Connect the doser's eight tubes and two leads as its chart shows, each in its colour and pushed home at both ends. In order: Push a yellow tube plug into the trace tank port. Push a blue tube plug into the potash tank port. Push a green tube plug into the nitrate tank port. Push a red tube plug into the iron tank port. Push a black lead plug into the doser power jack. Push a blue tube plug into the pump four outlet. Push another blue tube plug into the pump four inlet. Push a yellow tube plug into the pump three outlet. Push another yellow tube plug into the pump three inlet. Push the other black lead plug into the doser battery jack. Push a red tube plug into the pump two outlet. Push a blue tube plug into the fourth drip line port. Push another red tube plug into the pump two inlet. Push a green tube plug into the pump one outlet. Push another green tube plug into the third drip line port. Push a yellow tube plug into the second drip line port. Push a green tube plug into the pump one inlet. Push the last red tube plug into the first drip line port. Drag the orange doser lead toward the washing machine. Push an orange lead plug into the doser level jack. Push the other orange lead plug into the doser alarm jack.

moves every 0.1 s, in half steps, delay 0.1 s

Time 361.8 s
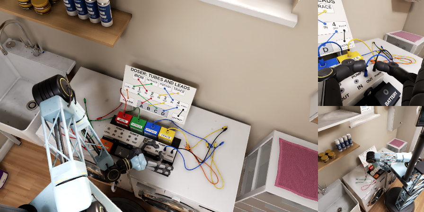C562 R513810353586522546547498412018t500478658i530622659m500519660r470624658e405706372

R530450521492530523500t500500499i500503497m500499500r500502498e492362468
R535450524493530526500t500502499i500502498m500497499r500502498e492364461
R534444526493532528500t500499501i500505495m500502501r500503497e492368452
R536440527495536529500t500501501i500503497r500504496e513368452
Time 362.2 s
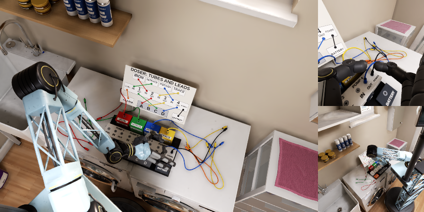C562 R519800356589538526529499404014t500479657i530620661m500516659r470621660e402679365

R540440527497536530500t500500501m500502501e534374455
R541444525498532529500i500503497
R533454523500526525500i500506495
R522468519501518519500
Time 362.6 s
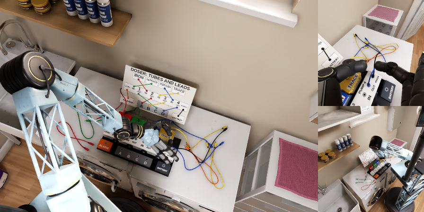C562 R527788361583556504505500400015t500479658i530618663m500518660r470621660e407654356

R510484510500510509500i500505496e508480490
Ri500503497
hold
hold
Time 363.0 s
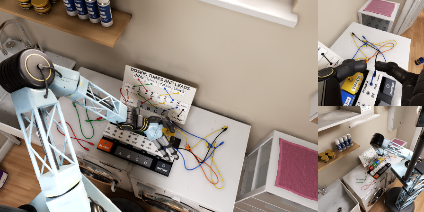C562 R529785363579561499499500400015t500479658i530624658m500518660r470621660e409648353

R525514509501504510500
R547528519500508521500
R552530522499508522500e590490520
R542526519501508519500e584486513
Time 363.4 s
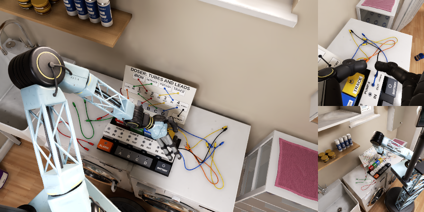C562 R535789365574567496495499400015t500479658i530625657m500518660r470621660e417647356

R531520515500506516500e594478504
R533520514500506516500e609470497
R538522514499506518500e617472492
R536522513501506519500e617474487
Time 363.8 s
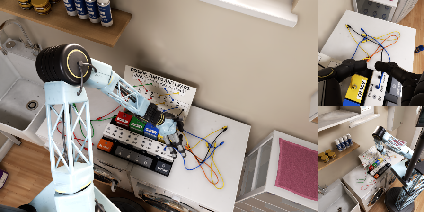C562 R542794368566575492490498401015t500479658i530625657m500518660r470621660e437643357

R533522514502506517500e616480484
R533522514502506517500
R536522513502506517500
R536522513502506517500
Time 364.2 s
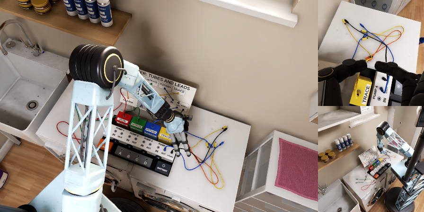C562 R548799371556582489485497401015t500479658i530625657m500518660r470621660e461639355

R533522514502506517500
R535524515504506518500
R538524514504506518500
R539526512504506518500
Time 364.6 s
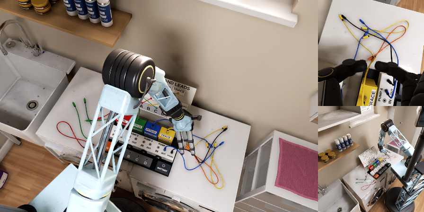C562 R556804375545588488481496402015t500479658i530625657m500518660r470621660e484639349

R538526514504506518500
R540526515504506518500
R540526515504508518500
R543532517506508522500
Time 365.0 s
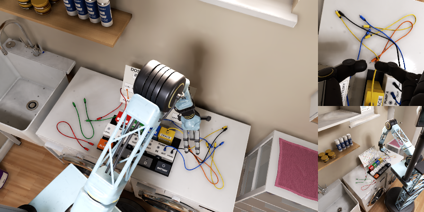C562 R564810378532594487476495403015t500479658i530625657m500518660r470621660e510645340

R547538519507508524500
R552540517507510524500e605558451
R550542517507510524500e597566453
R540562515508510527500e597584453
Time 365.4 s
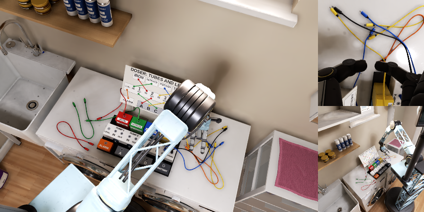C562 R573817382517598488471494405015t500479658i530625657m500518660r470621660e526653333

R531588510510512528500
R522602505509510525500e588614457
R508600502e568604464
R498588499e541584484
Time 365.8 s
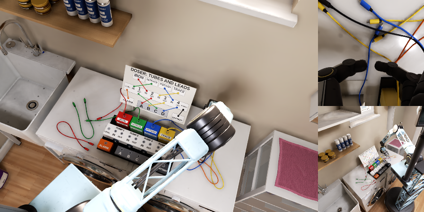C562 R579834384498600492465492407015t500479658i530625657m500518660r470621660e545674324

R496568500503500499500e518558501
R498542499
R498518499
R498506499
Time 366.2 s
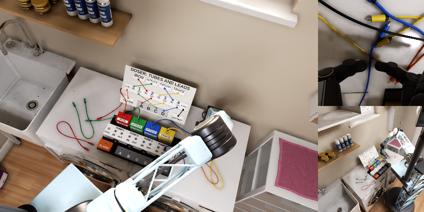C562 R579847384497600493465493407015t500479658i530625657m500518660r470621660e551687323

hold
R500500500
R500500500
R496504500
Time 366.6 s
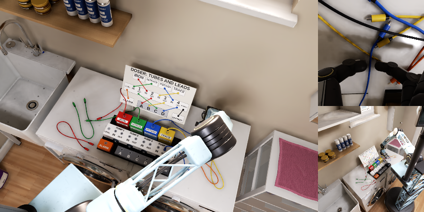C562 R578847384498600494465493407015t500479658i530625657m500518660r470621660e551688323

R493508501
R492510502
R495508502
R495508502
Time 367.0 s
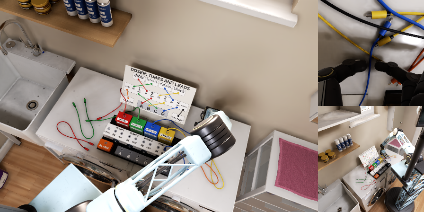C562 R577848385498600494465493407015t500479658i530625657m500518660r470621660e551689324

R495508502
R495508502
R496506500
R496506500
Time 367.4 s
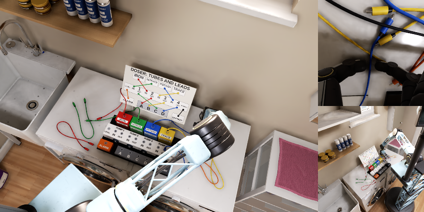C562 R576850385498600494465493407015t500479658i530625657m500518660r470621660e551690324

R493508501
R493510501
R501498498t500500501
hold
